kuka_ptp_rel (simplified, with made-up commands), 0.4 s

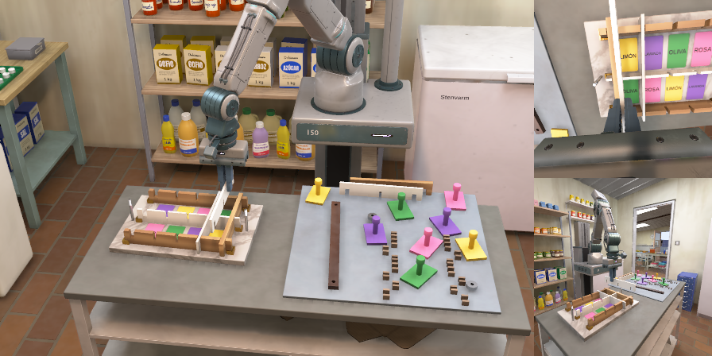R joints 26 37 -3 100 3 43 -29, 522 -251 133, 0 0 -100, -3 -100 0, 5. Torso joints 422. Base. Camera 1835 69 1009, -83 -14 -54, -14 99 -3

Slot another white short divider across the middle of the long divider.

PTP_REL {A1 8.45, A2 5.28, A3 0.07, A4 -5.80, A5 0.35, A6 0.63, A7 -7.96}
GRIP(0.3)
